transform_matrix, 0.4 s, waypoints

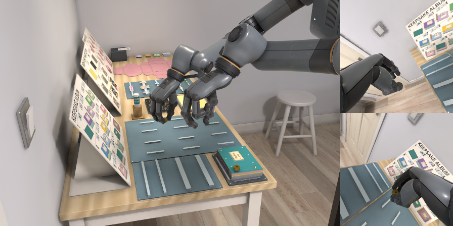R 614 6 157, 1 0 -100, 77 63 0, 12, tips 17 32 123, 25 61 124, 6 61 125, -14 43 56. L 500 267 277, 2 1 -100, -92 -40 -3, 20, tips 16 -29 124, 25 -65 125, 6 -65 125, -13 -40 67. Base. Camera 515 1028 649, 7 -90 -42, -100 -6 -3
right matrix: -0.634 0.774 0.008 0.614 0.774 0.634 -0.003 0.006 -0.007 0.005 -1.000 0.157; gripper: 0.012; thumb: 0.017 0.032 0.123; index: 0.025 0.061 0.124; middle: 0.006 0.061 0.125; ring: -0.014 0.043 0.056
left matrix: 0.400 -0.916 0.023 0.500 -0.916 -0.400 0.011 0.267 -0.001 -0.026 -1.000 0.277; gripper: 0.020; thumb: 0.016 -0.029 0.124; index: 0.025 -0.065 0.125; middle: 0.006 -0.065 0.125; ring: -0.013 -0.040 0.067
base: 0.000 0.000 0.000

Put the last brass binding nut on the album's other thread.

right matrix: -0.850 0.527 -0.004 0.521 0.527 0.850 -0.005 0.046 0.000 -0.006 -1.000 0.155; gripper: 0.000; thumb: 0.018 0.044 0.120; index: 0.025 0.056 0.122; middle: 0.006 0.053 0.122; ring: -0.013 0.043 0.056
left matrix: 0.400 -0.916 0.023 0.500 -0.916 -0.400 0.012 0.267 -0.001 -0.026 -1.000 0.277; thumb: 0.016 -0.028 0.124; ring: -0.013 -0.041 0.067
